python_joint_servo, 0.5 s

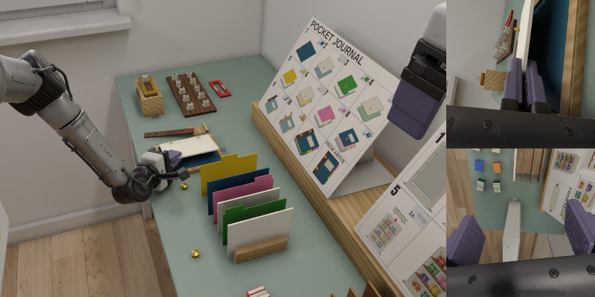R joints 102 11 -81 77 -77 97 -38, 544 33 543, -2 13 -99, 95 30 2, 94. L joints 9 63 -71 79 -45 -73 -112, 357 626 48, 72 68 -14, 1 -21 -98, 3. Torso joints 530. Base. Camera 229 -244 768, 23 75 -62, 96 -30 0
right.servo_j([1.784, 0.183, -1.408, 1.345, -1.338, 1.695, -0.668])
right.gripper.move(0.094)
left.servo_j([0.159, 1.106, -1.233, 1.372, -0.787, -1.272, -1.952])
left.gripper.move(0.003)
torso.move(0.530)
base.move(0.000, 0.000, 0.000)

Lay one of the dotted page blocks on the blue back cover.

left.servo_j([0.159, 1.108, -1.236, 1.370, -0.795, -1.268, -1.946])
left.gripper.move(0.024)
